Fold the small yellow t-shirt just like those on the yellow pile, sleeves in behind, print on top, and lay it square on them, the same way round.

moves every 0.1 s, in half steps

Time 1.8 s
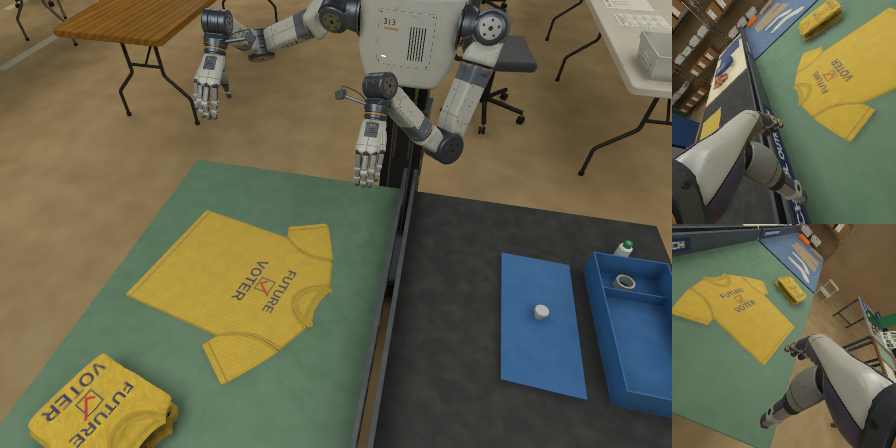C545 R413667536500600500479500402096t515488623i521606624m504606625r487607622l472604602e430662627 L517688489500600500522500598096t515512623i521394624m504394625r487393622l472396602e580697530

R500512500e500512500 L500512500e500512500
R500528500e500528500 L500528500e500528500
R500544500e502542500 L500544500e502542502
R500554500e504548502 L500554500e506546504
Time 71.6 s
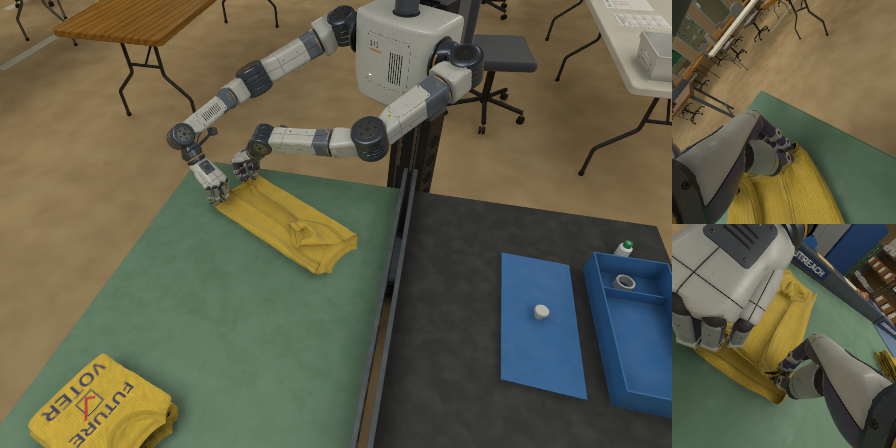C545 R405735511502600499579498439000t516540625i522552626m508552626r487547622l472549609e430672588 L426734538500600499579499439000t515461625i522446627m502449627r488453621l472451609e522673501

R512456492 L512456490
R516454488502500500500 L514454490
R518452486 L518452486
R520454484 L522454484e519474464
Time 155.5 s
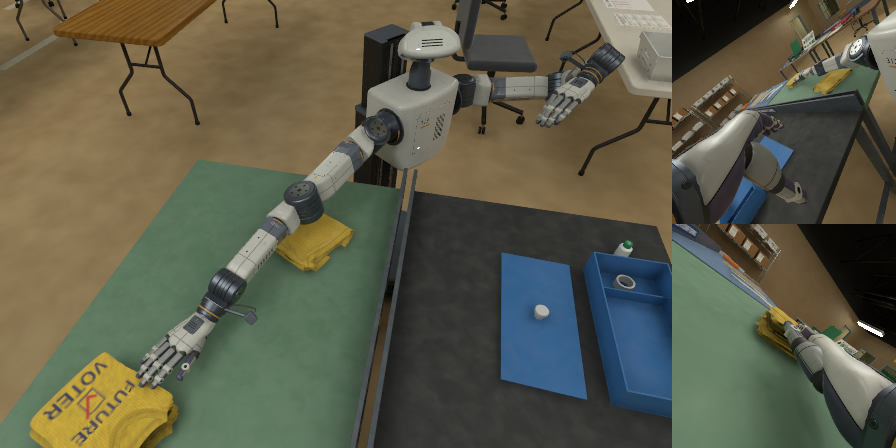C545 R409744367471585456453447429030t555604574i527644596m504654601r482645597l460622587e476709476 L653675528470592476572539557096t515512623i521396625m504393626r488393622l472395602e696693611

R500506500
R500508500i500499501m500499501r500500501e512498492
R500508500i500496504r500499501
Ri500495505m500499502r500497503l500501498
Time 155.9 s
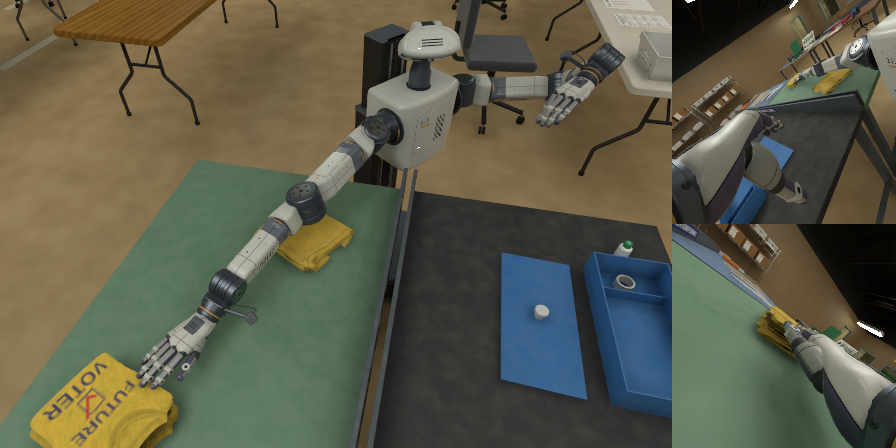C545 R409744367470585456453447429030t555604574i527644597m504654601r482645597l460622586e477709475 L653675528470592475572539557096t515512623i521396625m504393626r488393622l472395602e696693611

Ri500495505r500499501l499502498
Ri500500499m500500501
Ri500500498m500500499r500501498
Ri500501497r500501498
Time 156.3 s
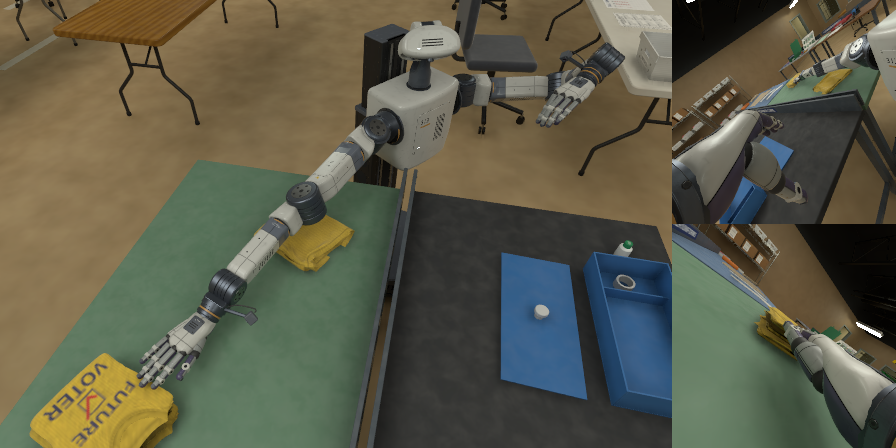C545 R409744367470584455453446430029t555604574i527642599m504654602r482644599l460624584e477709475 L653675528470592475572539557096t515512623i521396625m504393626r488393622l472395602e696693612

Ri500500498r500501497
Ri500500497m500501498r500501497
Ri501501496
Ri501501496m500501497r500500497
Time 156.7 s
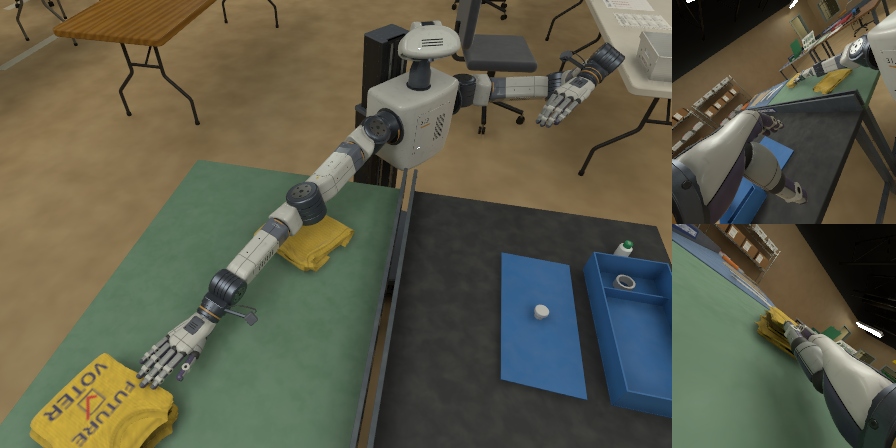C545 R409744367470584456453446430029t555604574i527643597m504653603r482645598l460624584e477709475 L653675528470592475572539557096t515512623i521396625m504393626r488393622l472395602e696693612

Ri501500497m500501497
Ri500499502r500501500
Ri499500502m500501497r500501501
Ri499500503m500500497r500500502
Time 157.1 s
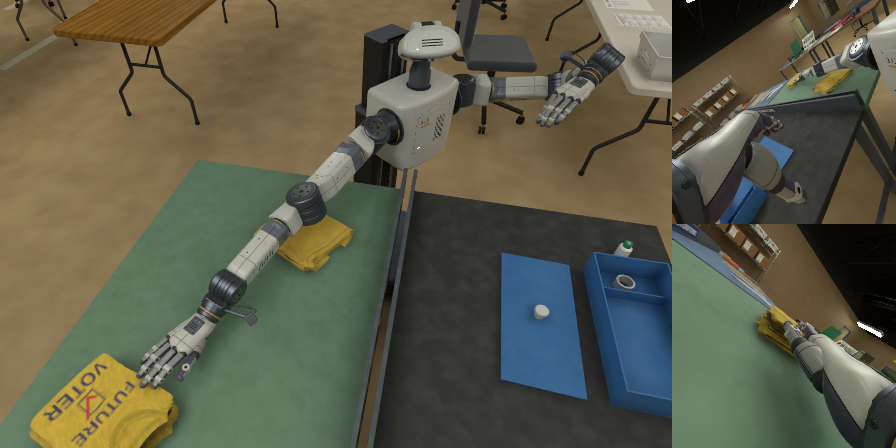C545 R409745367470585456453447429030t555604574i527644595m504654602r482646596l460624584e477709475 L653675528470592476572539557096t515512623i521396625m504393626r488393622l472395602e696693611

Rm500497501
Rm500498500
Rm500501497r500499501
R500504500i500498502m500503495
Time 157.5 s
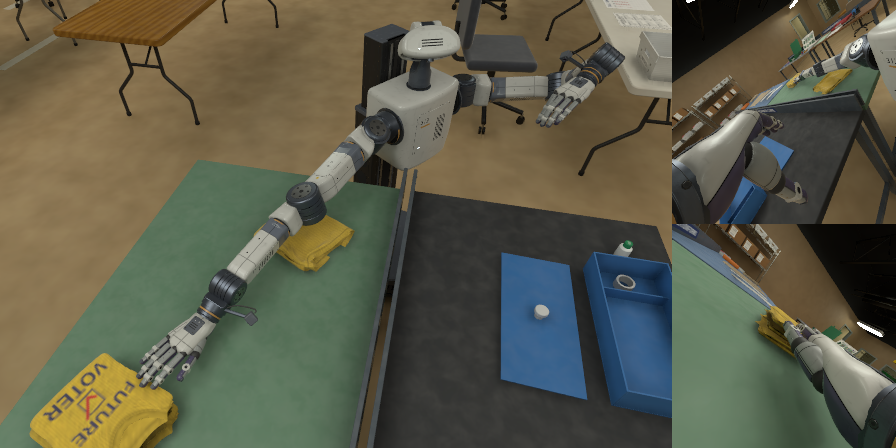C545 R409745367470585456453447429030t555604574i527645595m504653600r482646596l460624584e477709475 L653675528470592475572539557096t515512623i521396625m504393626r488393622l472395602e696693611

Rm501500500
Ri500498503m500501501r500498502
Ri500497503m500501501
Ri500497504m500499503
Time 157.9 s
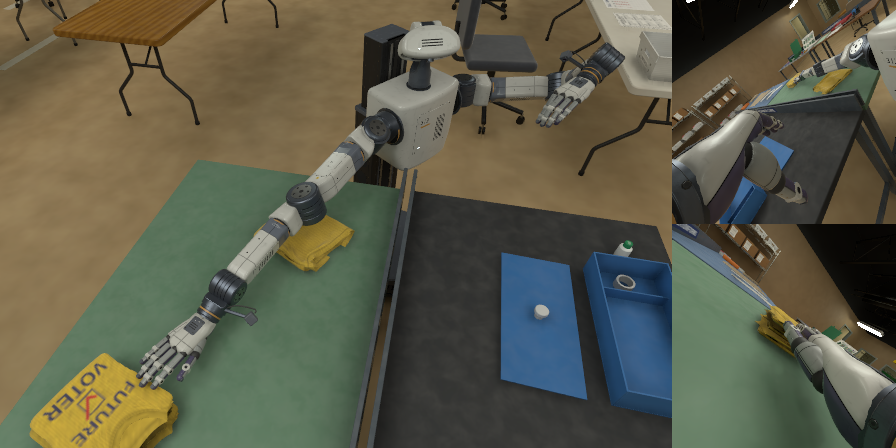C545 R409745367470585456453447429031t555604574i527645595m505655599r482646596l460624584e477709475 L653675528470592476572539557096t515512623i521396625m504393626r488393622l472395602e696693611

Rr500498503
Ri500497504r500498503
Ri500497503
Ri500498502m500499501r500498501
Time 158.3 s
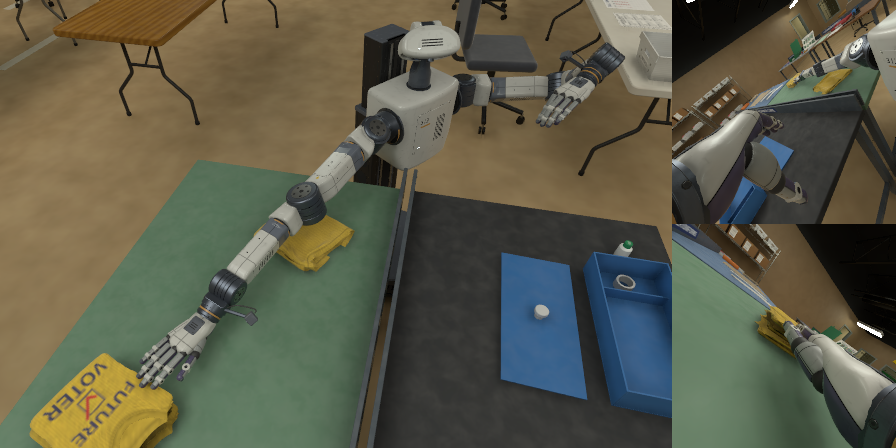C545 R409745367470585456453447429030t555604574i527644596m505654601r482645597l460624584e477709475 L653675528470592475572539557096t515512623i521396625m504393626r488393622l472395602e696693611

R500504500i500498502r500499501
Ri500497504r500498502e486502512
R502504502e472504522
R502504506m500499501r501497503e464506527
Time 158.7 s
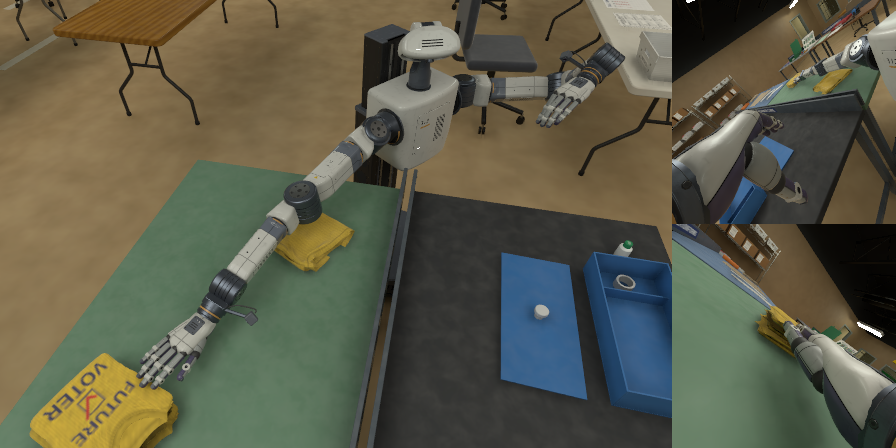C545 R409745367470585456453447429030t555604574i527644596m505654601r482645597l460624584e475709477 L653675528470592475572539557096t515512623i521396625m504393626r488393622l472395602e696693611

Ri500496504e474500520
R502504504
R504506504
R504506504i499497503
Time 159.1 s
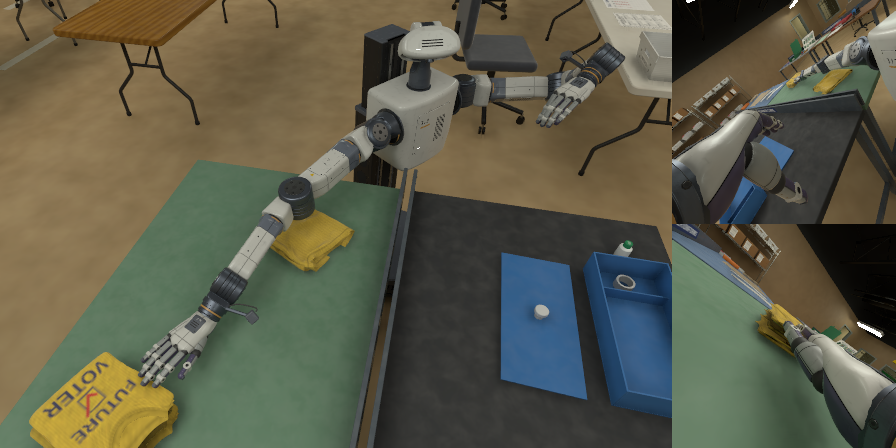C545 R410744368470585456453447429030t555604574i527644597m505654601r483645597l460624584e470709481 L653675528470592475572539557096t515512623i521396625m504393626r488393622l472395602e696693611

R504506504m499499501
R504506504
R504506504m499499502r500498503
R504506504m500499502
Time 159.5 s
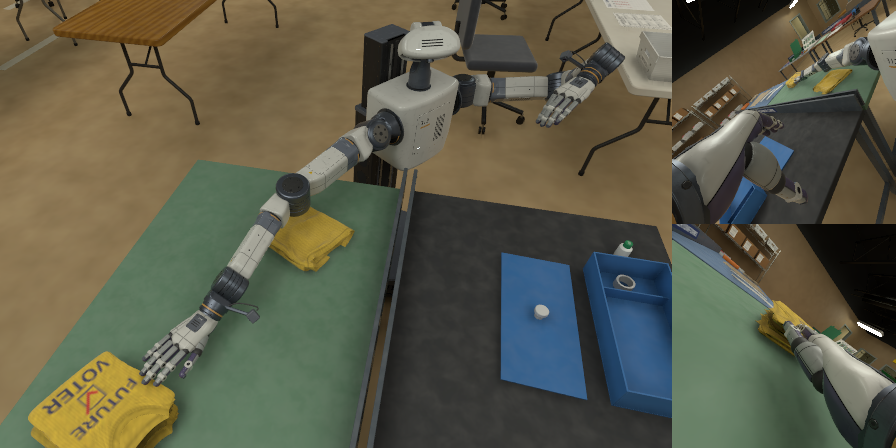C545 R410745369470585456453447429030t555604574i527644596m504654601r483645598l460624584e468707483 L653675528470592475572539557096t515512623i521396625m504393626r488393622l472395602e696693611

R504504504
R504504504m500498502r500498502
R504506504r500499501
hold
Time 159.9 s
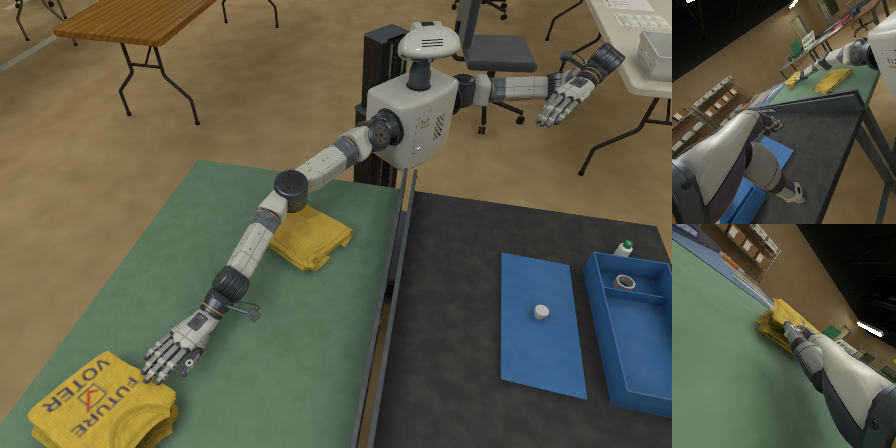C545 R411744370470585456453447429030t555604574i526643597m504654601r482644598l460624584e466706484 L653675528470592476572539557096t515512623i521396625m504393626r488393622l472395602e696693611

Ri500497503r500499501
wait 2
Ri500497504
hold
Ri500497503m500498502r500499500
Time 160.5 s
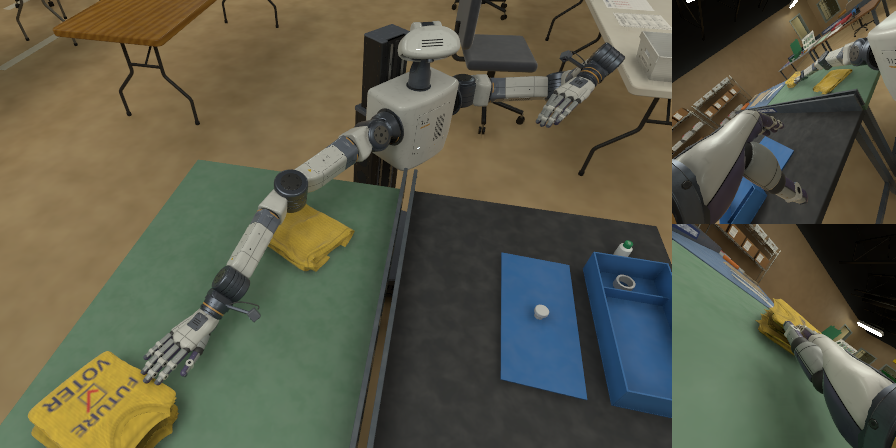C545 R411744370470585456453447429030t555604574i526643597m504654601r482644598l460624584e466705484 L653675528470592476572539557096t515512623i521396625m504393626r488393622l472395602e696693611

Ri500497503
hold
Ri500498503r500498502
hold
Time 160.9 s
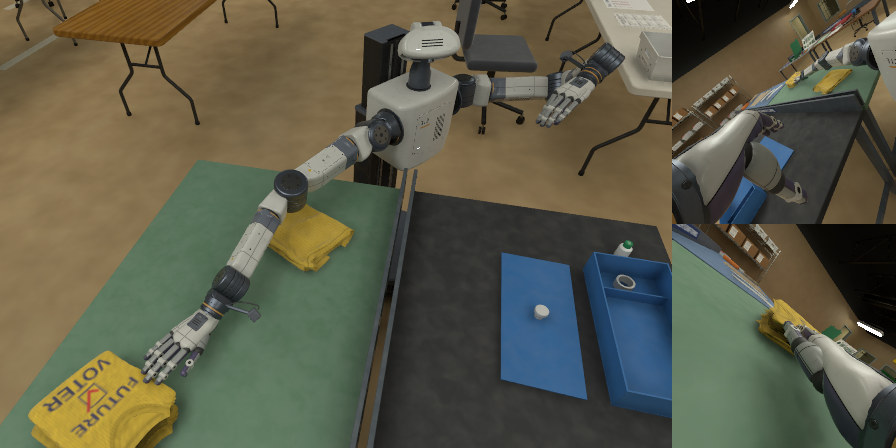C545 R411744370470585456453447429030t555604574i527643597m504654601r482644598l460624584e466705484 L653675528470592476572539557096t515512623i521396625m504393626r488393622l472395602e696693611

Rm501498503r500499502
Ri501498502r500499502
hold
Rm500499501r500500501
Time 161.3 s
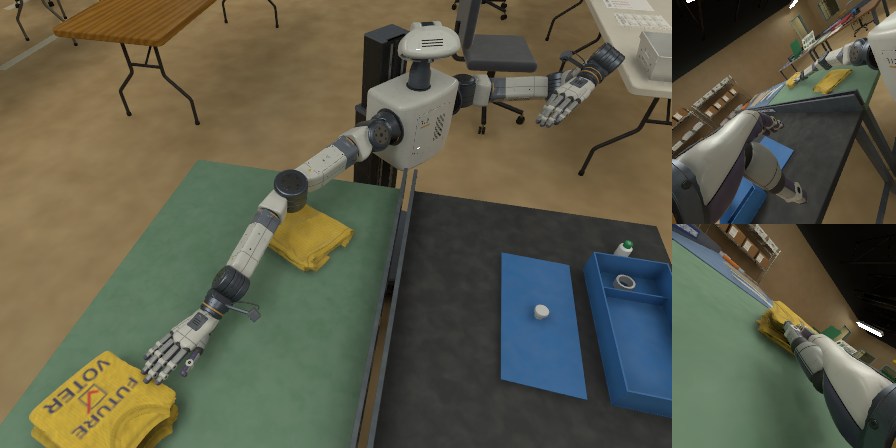C545 R411744370470585456453447429030t555604574i527643597m505654602r482644598l460624584e466705484 L653675528470592475572539557096t515512623i521396625m504393626r488393622l472395602e696693611

Ri500498502
Rr499500500
Ri500497503m500498502r500497503
Rr500496504
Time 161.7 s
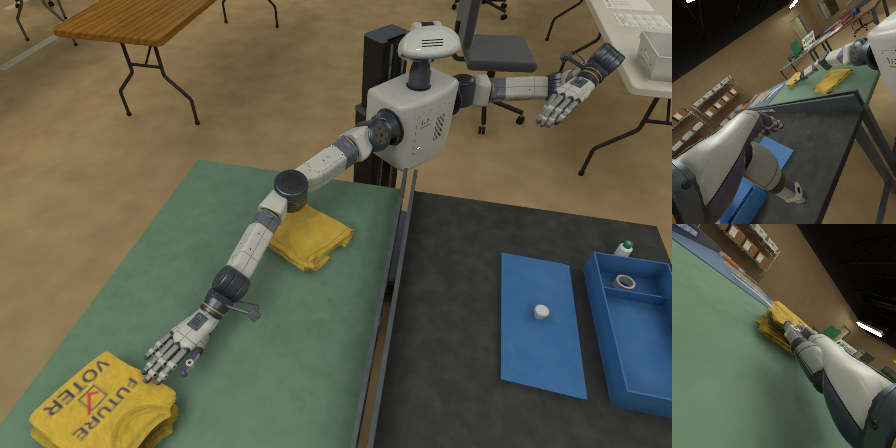C545 R411744370470585456453447429030t555604574i527643597m505654602r482644599l460624584e466705484 L653675528470592476572539557096t515512623i521396625m504393626r488393622l472395602e696693611

Rm500497502r500500499
Rr500502497
Rr500503495
Ri500499501m500499501r500503495
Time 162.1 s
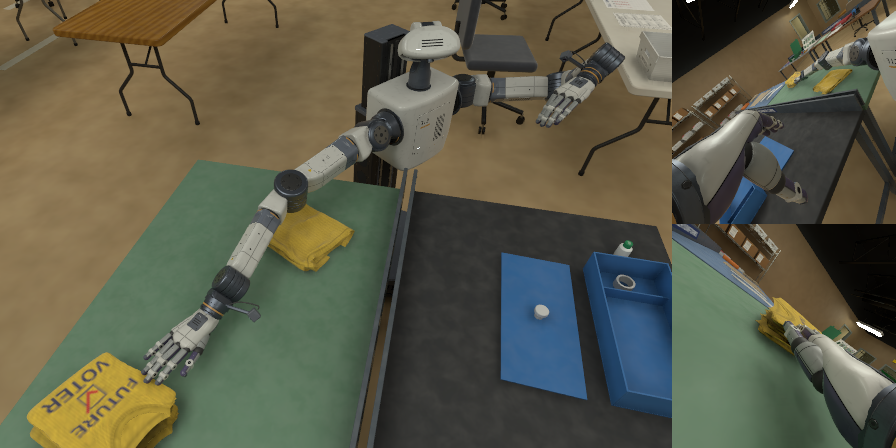C545 R411744370470585456453447429028t555604574i527642598m505652602r483643600l460624584e466705484 L653675528470592476572539557096t515512623i521396625m504393626r488393622l472395602e696693611

Ri500499501m500500501r500502495
Ri500500501
Rr500501497
R502504500i499498502m499498503r500501500
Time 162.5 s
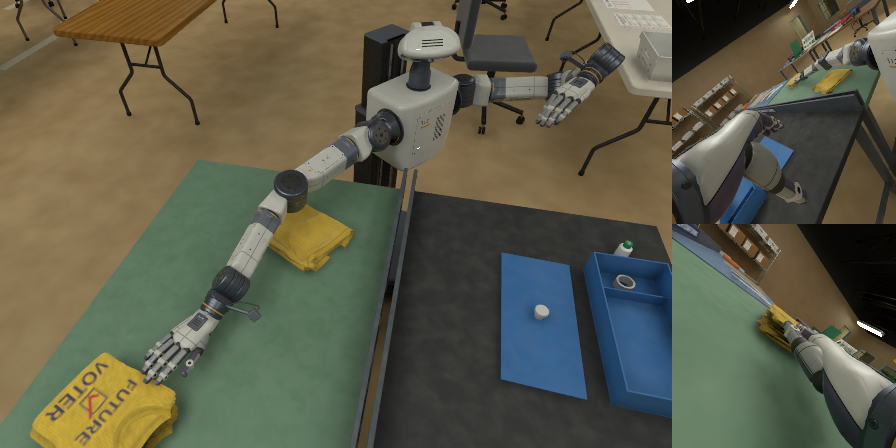C545 R411745370471585456453447429031t555604574i527645595m505654601r482645595l460624584e466705484 L653675528470592476572539557096t515512623i521396625m504393626r488393622l472395602e696693611

Ri499496504m499497504r500500502
Ri499495505
R502506502i500495505m500498502
R504508504i500500499m500498502
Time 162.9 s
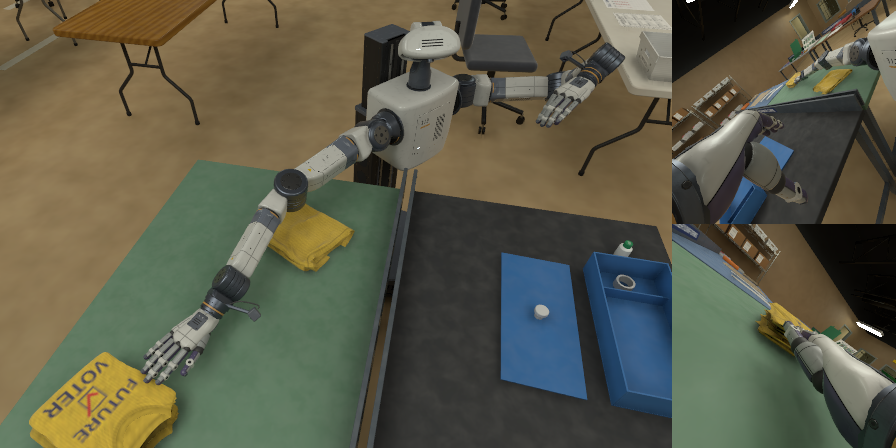C545 R411744370470585455453447430028t555604574i526641600m504652603r483645598l460624584e466705484 L653675528470592475572539557096t515512623i521396625m504393626r488393622l472395602e696693611

R504508504i500500498m500499501
R504506504i500501497
R504506504i501501497m500499500
R504506506i501500497
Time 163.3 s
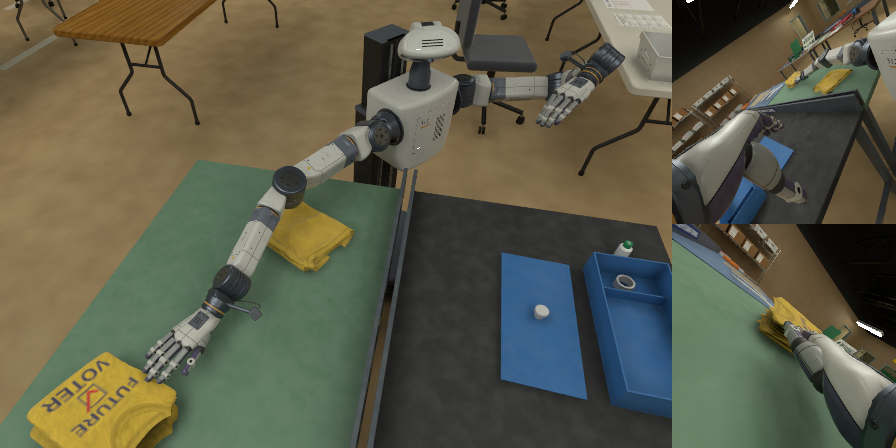C545 R411744371471585456453447429029t555604574i526642599m504653603r483645598l460624584e464703486 L653675528470592476572539557096t515512623i521396625m504393626r488393622l472395602e696693611

R504504506i501501496m501499501
R504502504i501501496m501498502
R504502504i500500497
R504502504i500499502m500497503
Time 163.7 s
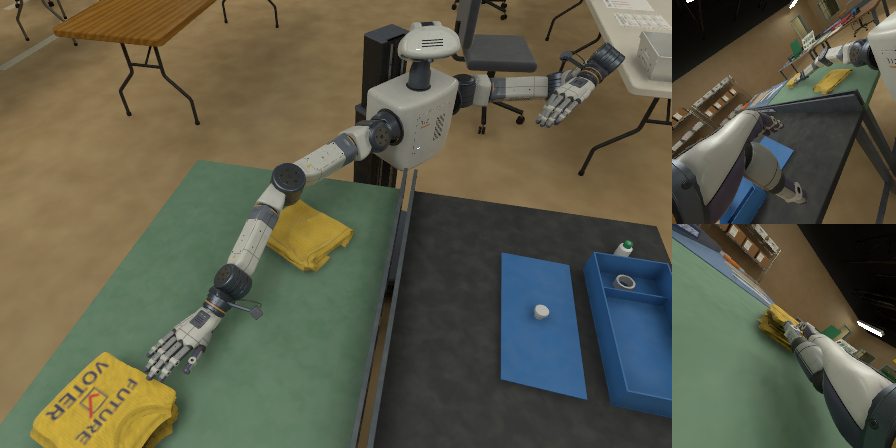C545 R412745371471585456453447429030t555604574i527643594m504654600r483645598l460624584e463701487 L653675528470592476572539557096t515512623i521396625m504393626r488393622l472395602e696693611

R504502504i500500502
R504500504
R504500504i500499502m500498503
R504502506i500500501
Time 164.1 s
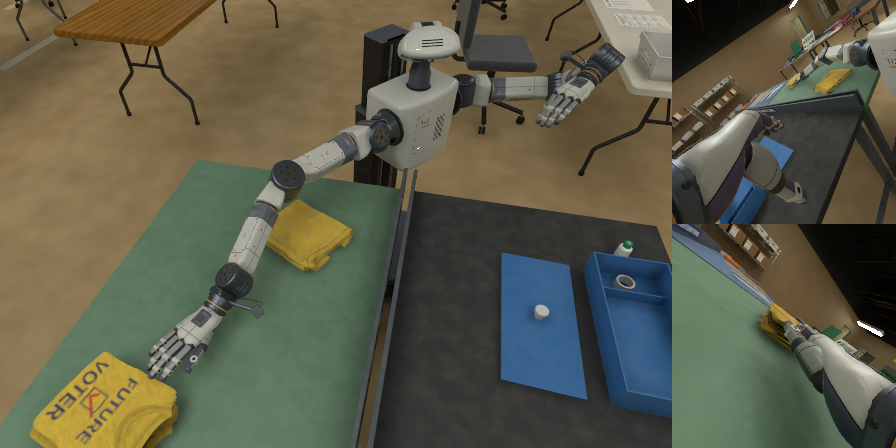C545 R413745372471585456453447429030t555604574i527643597m504655600r483645598l460624584e462699487 L653675528470592476572539557096t515512623i521396625m504393626r488393622l472395602e696693611

Rm501497504
R502500504m501496505
R502500504
R502502504
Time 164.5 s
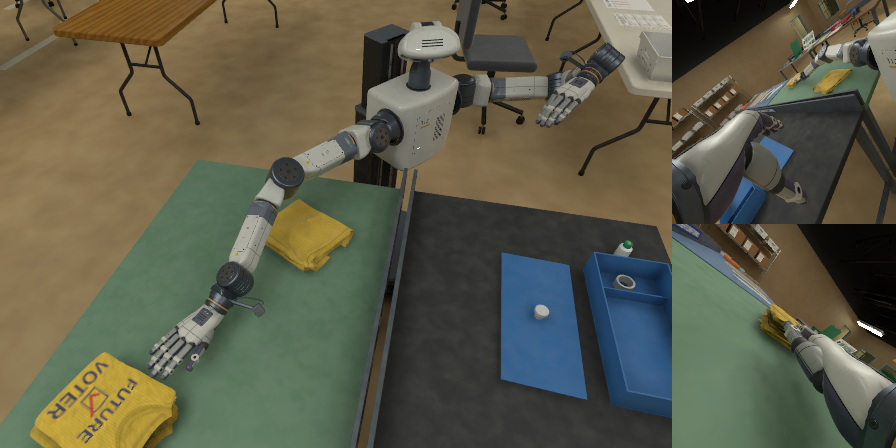C545 R413744373471585456453447429029t555604574i527644597m505653603r483645598l460624584e462697488 L653675528470592476572539557096t515512623i521396625m504393626r488393622l472395602e696693611

R502502502m500497503
Rm500498502
hold
hold
Rm499499501
Rm499500500
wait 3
Rm499500500
Rm500500499
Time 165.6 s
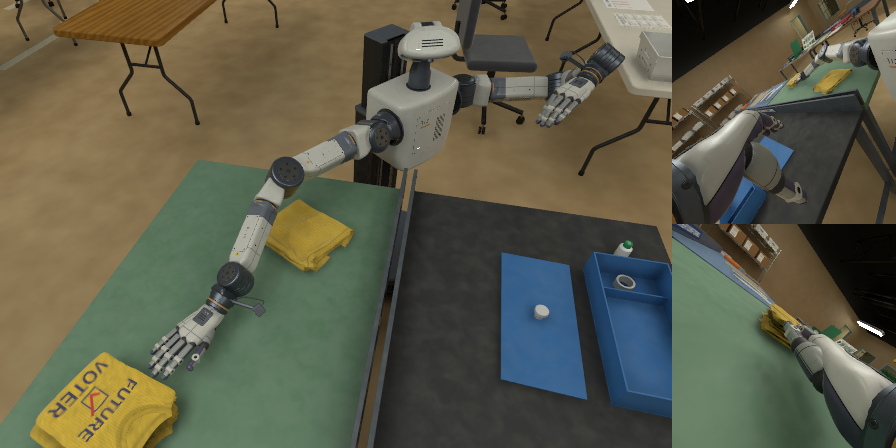C545 R413745373471585456453448429029t555604574i527644597m504653603r483645598l460624584e462697488 L653675528470592476572539557096t515512623i521396625m504393626r488393622l472395602e696693611

hold
hold
Rm500499501
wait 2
Rm500499502
hold
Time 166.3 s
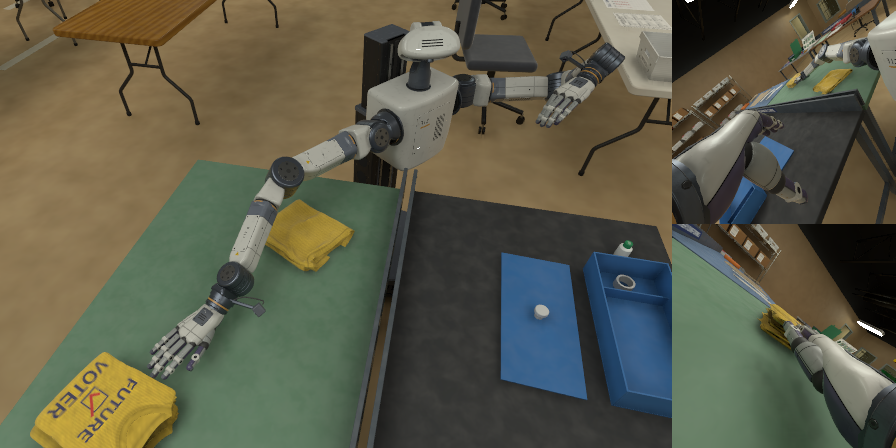C545 R413745373471585456453448429029t555604574i527644597m504652602r483645598l460624584e462697488 L653675528470592476572539557096t515512623i521396625m504393626r488393622l472395602e696693611

Rm500500501
Rm500501499
hold
Rm500501499
Rm500501499
hold
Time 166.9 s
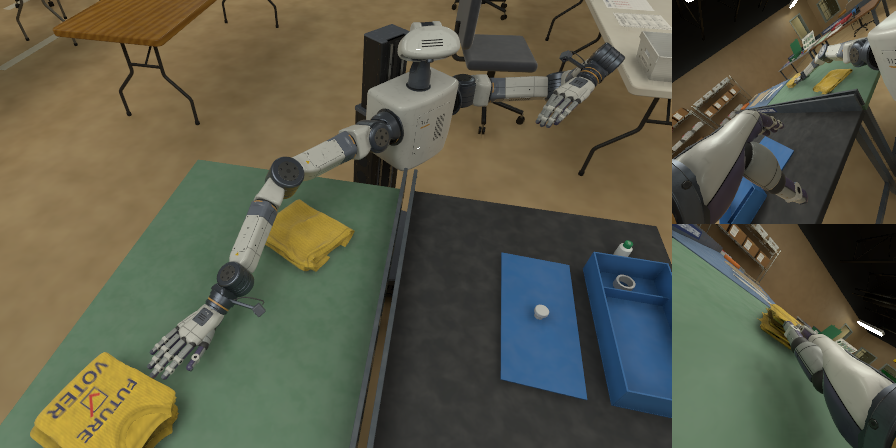C545 R413745373471585456453448429030t555604574i527644597m504654602r483645598l460624584e462697488 L653675528470592476572539557096t515512623i521396625m504393626r488393622l472395602e696693611

hold
R498498504
R494496506
R490492508500502500500
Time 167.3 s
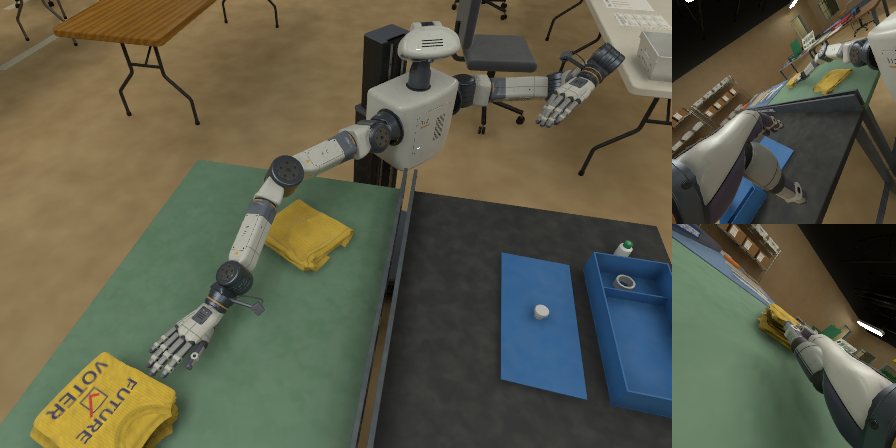C545 R413744374471585456453448429030t555604574i527644597m504654602r483645598l460624584e461696489 L653675528470592476572539557096t515512623i521396625m504393626r488393622l472395602e696693611

R490492506
R488492506
R484492506500502500500
R482492506
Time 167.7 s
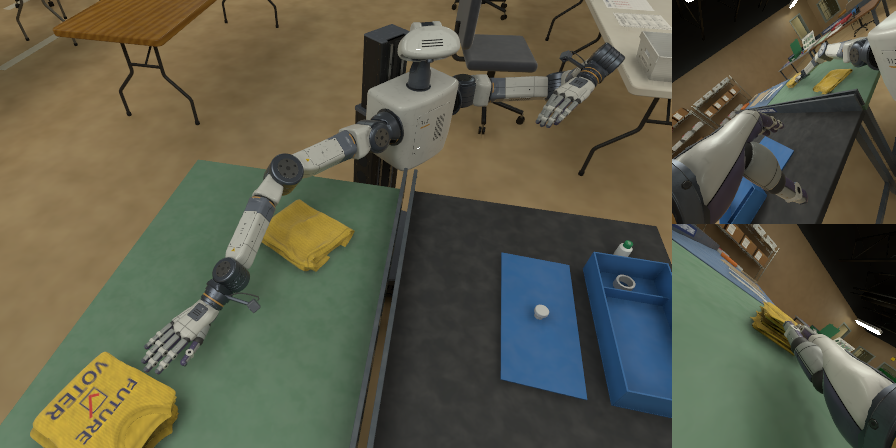C545 R409742375470585457452448430030t555604574i527644597m504654602r483645598l460624584e461694489 L653675528470592476572539557096t515512623i521396625m504393626r488393622l472395602e696693611

R482494500500502500500
R482494486
R482496476
R480498476498500500500
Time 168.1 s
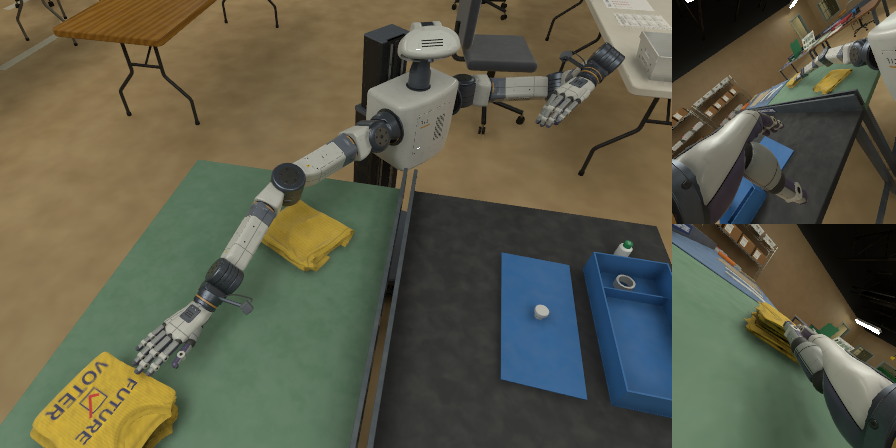C545 R406741372470585457451448430030t555604574i527644597m504654602r483645598l460624584e463701486 L653675528470592476572539557096t515512623i521396625m504393626r488393622l472395602e696693611

R484508482
R494516490500500502500
R500520494502500502500e545512465
R498516498e534504473
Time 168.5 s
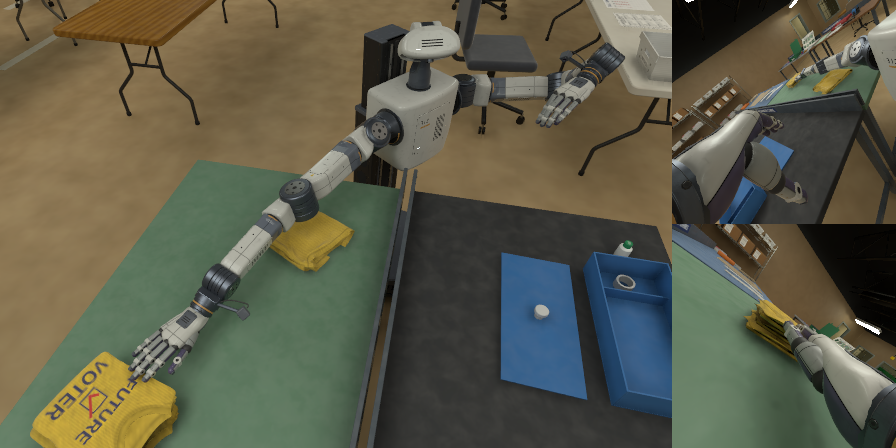C545 R404743371470585457451447430030t555604574i527644596m504654601r482646597l460624584e472709479 L653675528470592476572539557096t515512623i521396625m504393626r488393622l472395602e696693611

R502514498i499500500r500500499e522500484
R500512500r500499501e508502494
R500508500
Ri500498502
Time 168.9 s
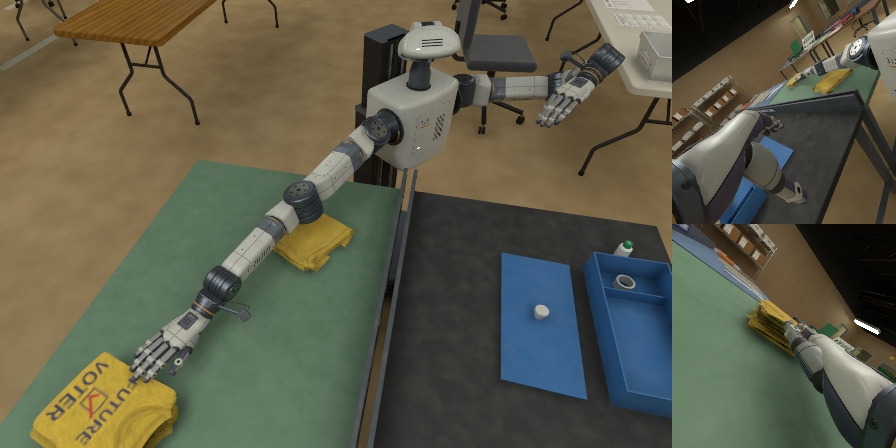C545 R404745370470585456451447431031t555604574i527645595m504655600r482647595l460624584e475709477 L653675528470592476572539557096t515512623i521396625m504393626r488393622l472395602e696693611

Rr500497503
Rm500498502
Ri500497503r500497503
R500502502m501498502e480500516
R502504504i500497503m501498502r500497503e464502527
R502504506i500497503m501498502r500497504e464494529
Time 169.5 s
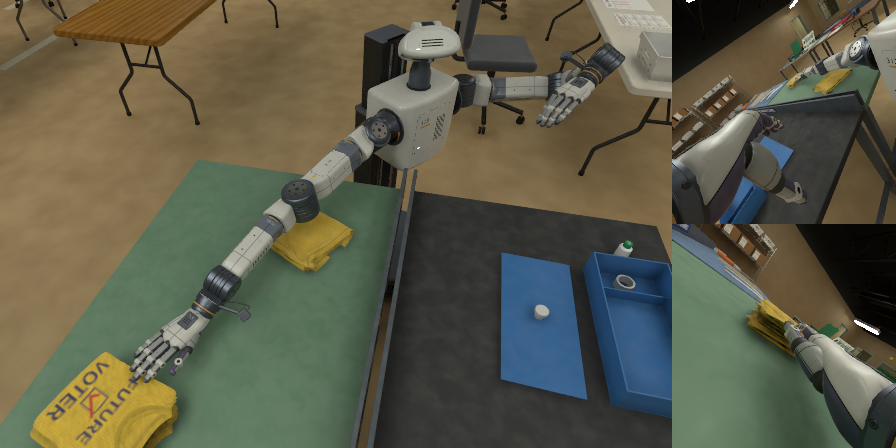C545 R404744370469585456452447431030t555604574i527644596m504654601r482645597l460624584e472709479 L653675528470592476572539557096t515512623i521396625m504393626r488393622l472395602e696693611

R504504506i499497504
R506506506i499497504r500497504
Ri499497504m500498502r500498502
R506506504i499498503
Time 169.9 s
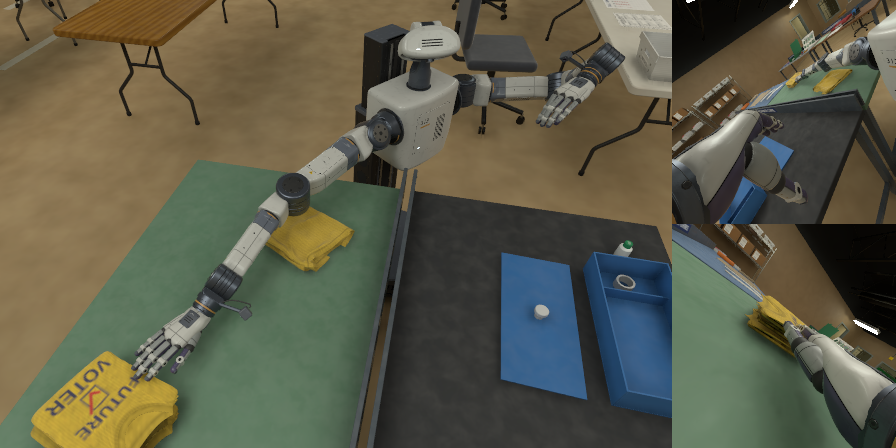C545 R405744372469585456452447431029t555604574i527643597m505653602r482644599l460624584e468707483 L653675528470592475572539557096t515512623i521396625m504393626r488393622l472395602e696693611

R506506504m500498502
R506506506m500498503r500499501
R506506506i500499501m500499502
R504506506i500498502m500498502
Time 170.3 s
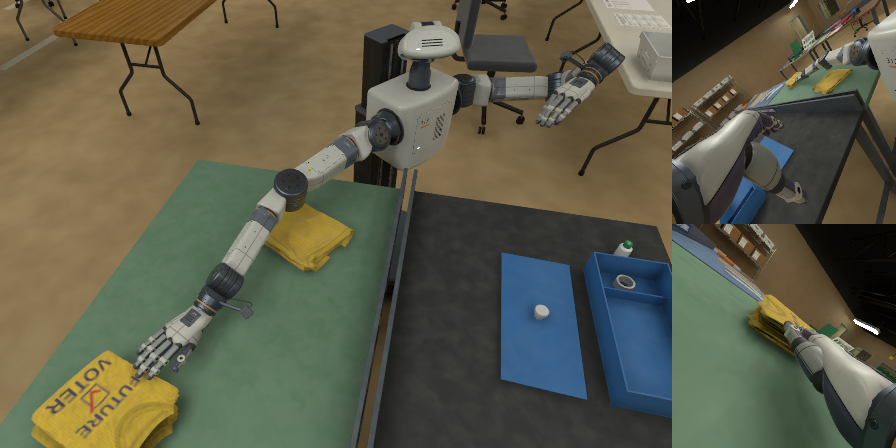C545 R406744372470585456451447431029t555604574i526643597m504653602r482644598l460624584e465704485 L653675528470592476572539557096t515512623i521396625m504393626r488393622l472395602e696693611

R504506506i500498501m500498502r500500501
R506506506i500499501
R506508506i500498501m500499502
R506506506r500498502
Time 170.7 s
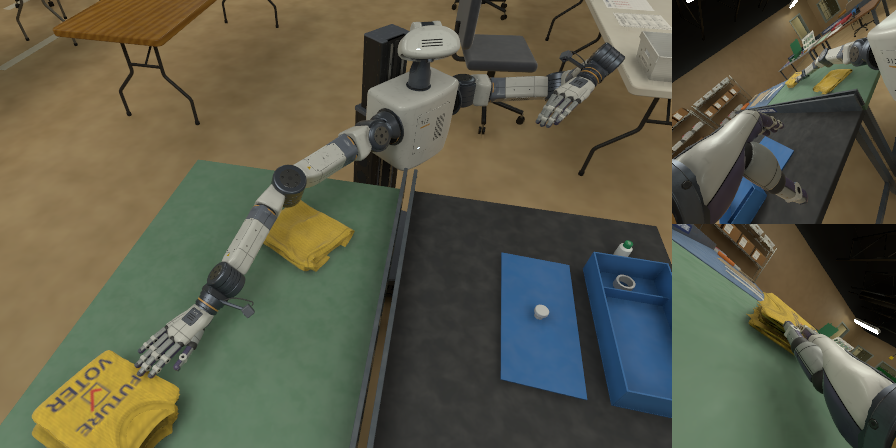C545 R406744373470585456451447431029t555604574i526643597m504653602r482645598l460624584e464702486 L653675528470592476572539557096t515512623i521396625m504393626r488393622l472395602e696693611

R504506506i500498502r501496503
R504506506m500499501r500501499
R504506506m500499501r500501498
Rr500502497
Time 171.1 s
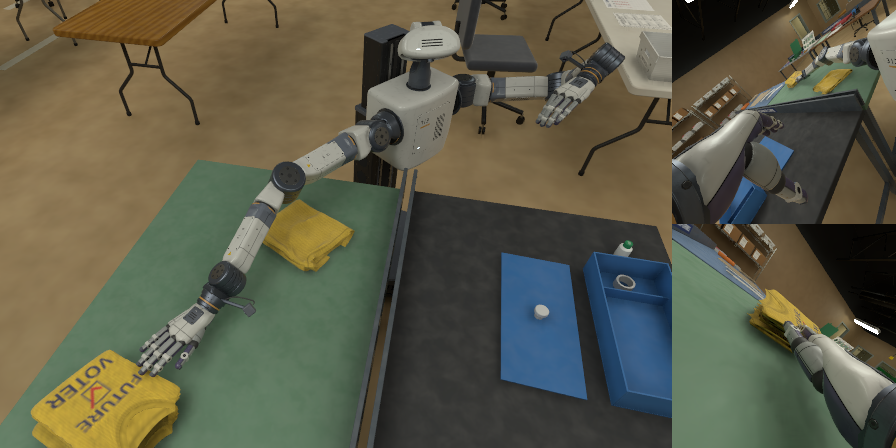C545 R407745374470585456451447431030t555604574i526643597m504654602r482645598l460624584e463700487 L653675528470592476572539557096t515512623i521396625m504393626r488393622l472395602e696693611

R502504502m500499501r500500499
hold
hold
Rm500498502
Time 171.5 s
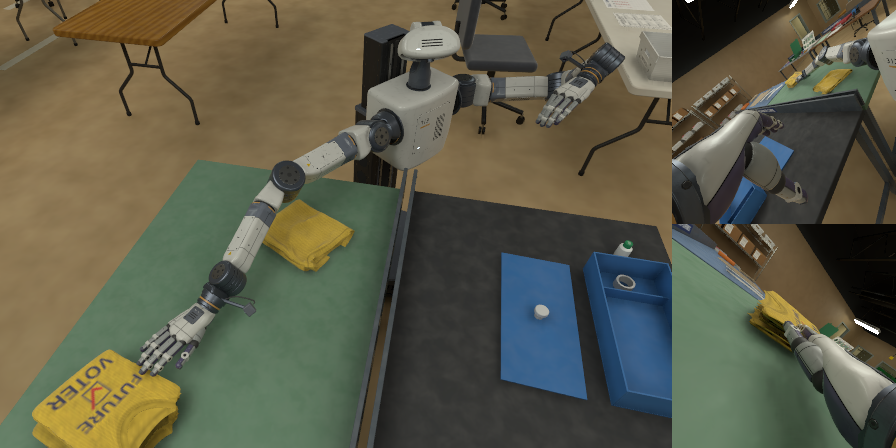C545 R407745374470585457451447430030t555604574i526643597m504654601r482645597l460624584e462699487 L653675528470592476572539557096t515512623i521396625m504393626r488393622l472395602e696693611

hold
Ri501498502m500497502
hold
hold
Ri500498503m500499502
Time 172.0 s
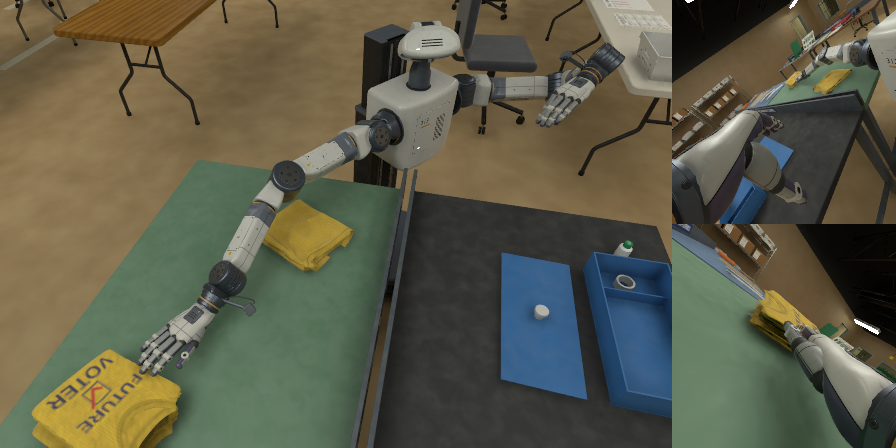C545 R407745374470585457451447431029t555604574i527643597m504653601r482645597l460624584e462699487 L653675528470592476572539557096t515512623i521396625m504393626r488393622l472395602e696693611

Rm500499501
Ri500498502m500499502
Ri500498502m500497504
Rm500496504
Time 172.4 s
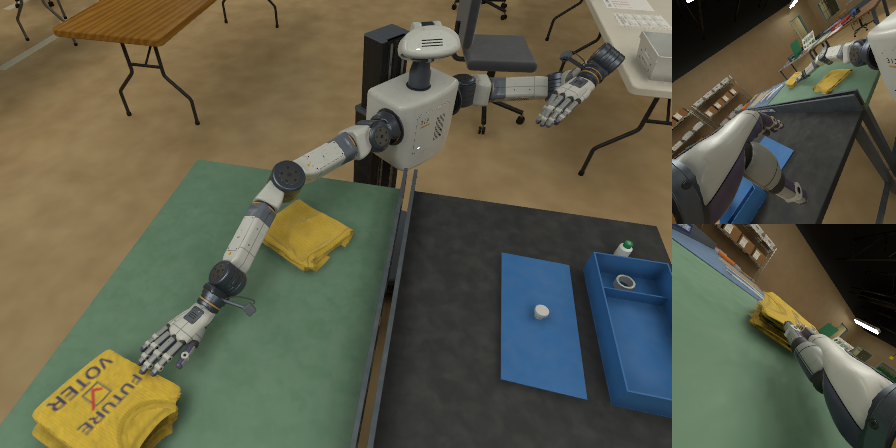C545 R407745374470585456451447431029t555604574i527643597m504653602r482645597l460624584e462699487 L653675528470592476572539557096t515512623i521396625m504393626r488393622l472395602e696693611

Ri500499502m500497503
hold
hold
Rm500497504
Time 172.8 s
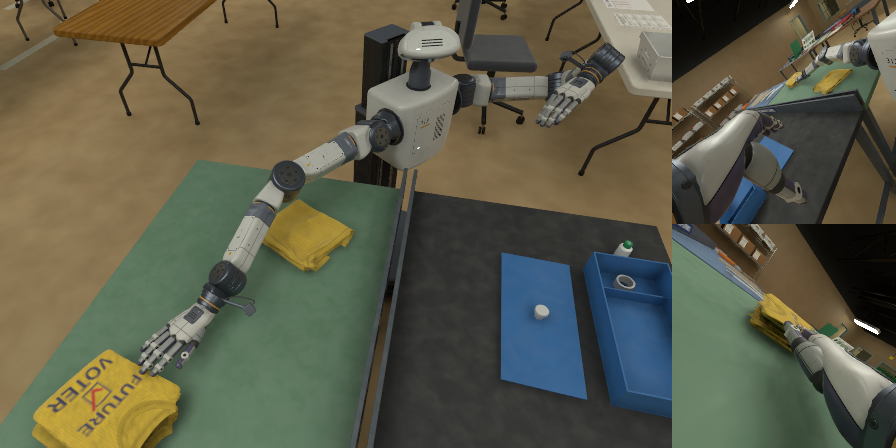C545 R407745374470585456452447431029t555604574i527644597m504653602r482645597l460624584e462699487 L653675528470592476572539557096t515512623i521396625m504393626r488393622l472395602e696693611

Ri500499501
Rm500497503
Ri500499500m500498503
hold
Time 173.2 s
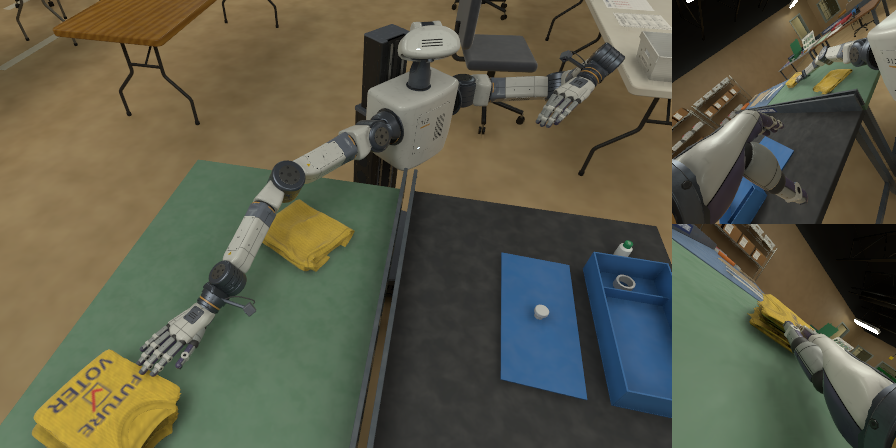C545 R407745374470585456452447431030t555604574i527644597m504654602r482645597l460624584e462699487 L653675528470592476572539557096t515512623i521396625m504393626r488393622l472395602e696693611

hold
hold
Ri500498503
R502504500
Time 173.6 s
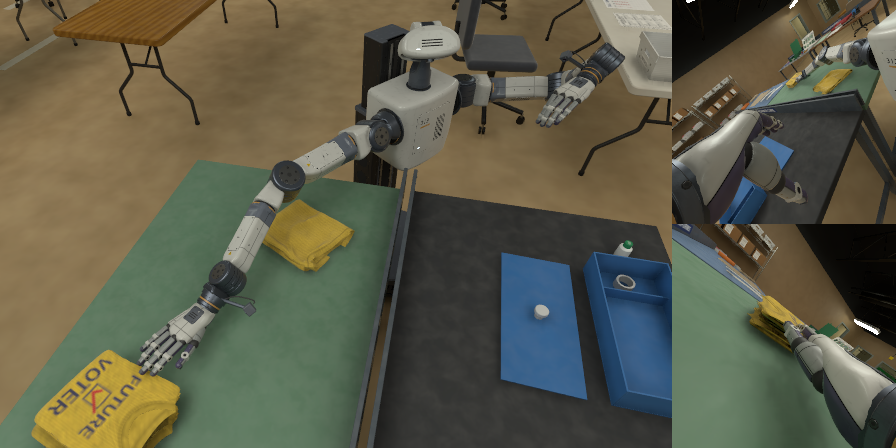C545 R407744374470585456452447431030t555604574i527644596m504654602r482645597l460624584e462699487 L653675528470592476572539557096t515512623i521396625m504393626r488393622l472395602e696693611

R502500500m500498502
R502498500i500498502m500497502
R500494500m500498501
R500492500i500499501m500499500
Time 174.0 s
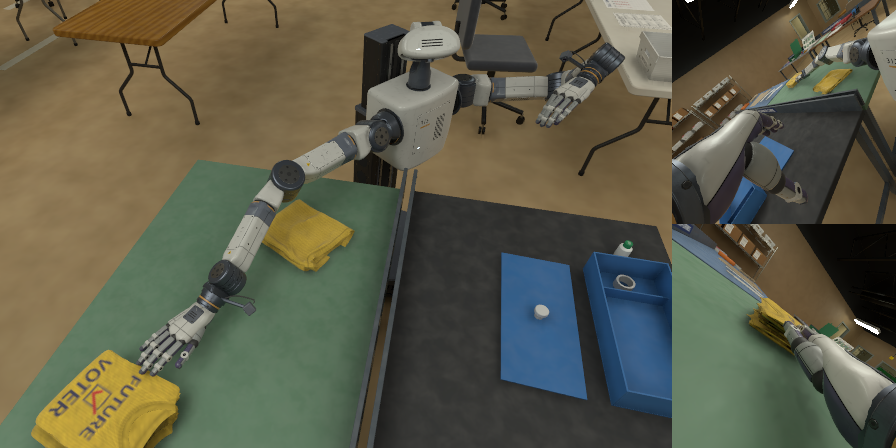C545 R407744374470585457451447430028t555604574i527643598m504652603r482645597l460624584e462699488 L653675528470592476572539557096t515512623i521396625m504393626r488393622l472395602e696693611

R498490498m500498501
R498488496m500500499
R494492492i500501499m500501499
R490494488m500501500
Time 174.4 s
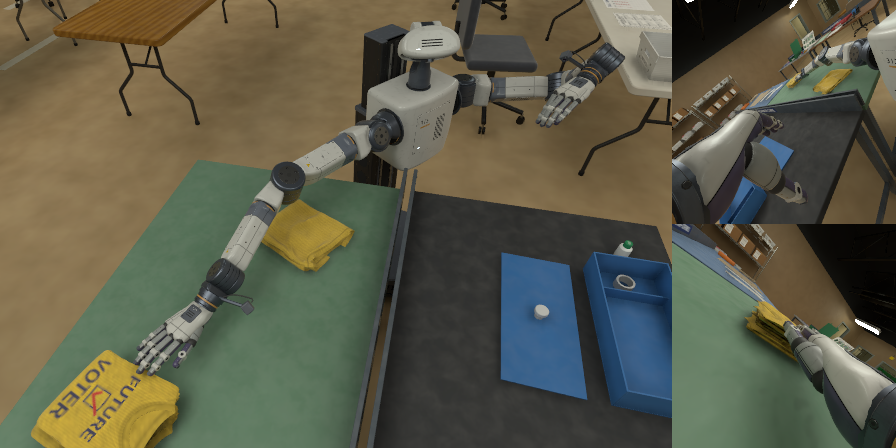C545 R407742373470585457451447430028t555604574i527642598m504652603r482645597l460624584e463700487 L653675528470592476572539557096t515512623i521396625m504393626r488393622l472395602e696693611

R488498484
R490504486m500501499
R494512492
R496512496m500501499
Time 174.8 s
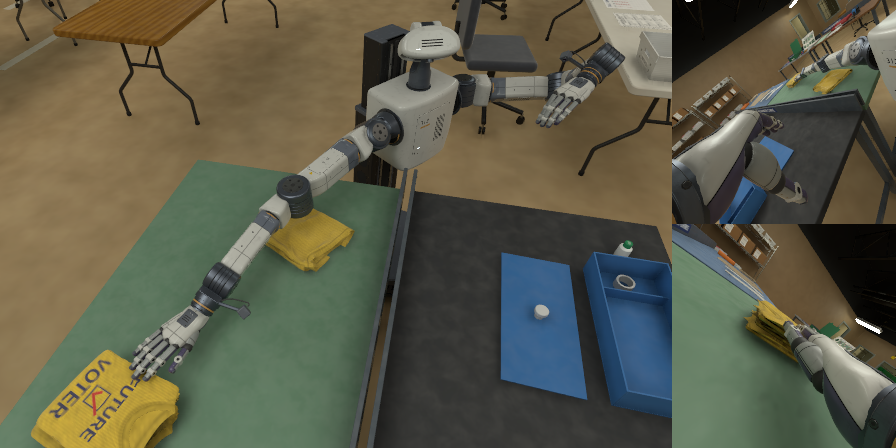C545 R405743371470585457451448430029t555604574i527643597m504653602r482645597l460624584e469707481 L653675528470592476572539557096t515512623i521396625m504393626r488393622l472395602e696693611

R498512498
R500510498
R500510498
Rr500499502
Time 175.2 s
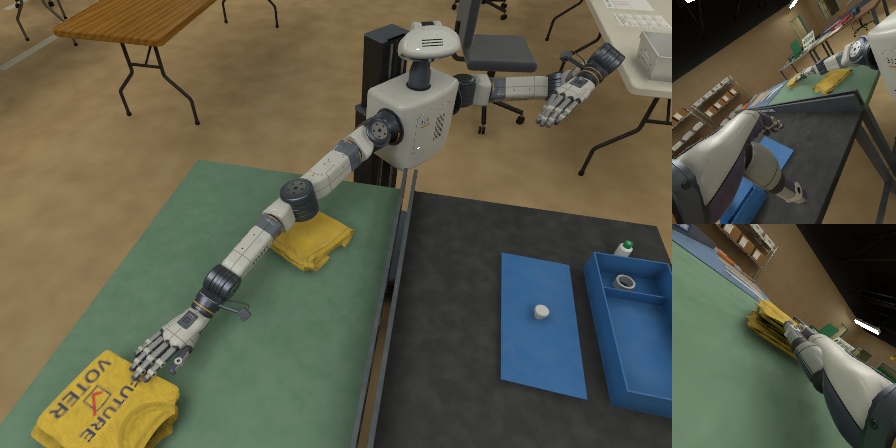C545 R405744371470585456452447430030t555604574i527644596m504654601r482645596l460624584e472709479 L653675528470592475572539557096t515512623i521396625m504393626r488393622l472395602e696693611

R500506500
hold
Ri500498502
hold
Rm500499502
hold
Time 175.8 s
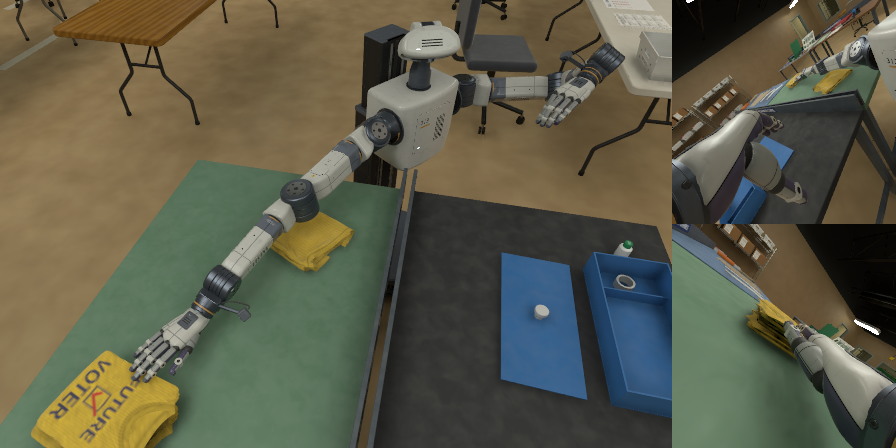C545 R404744371470585456452447431030t555604574i527644596m504654601r482645597l460624584e473709479 L653675528470592476572539557096t515512623i521396625m504393626r488393622l472395602e696693611

R502504502i500498502
R502504504m500500499
R502504504m500499501
R504502504i500498503m500500499
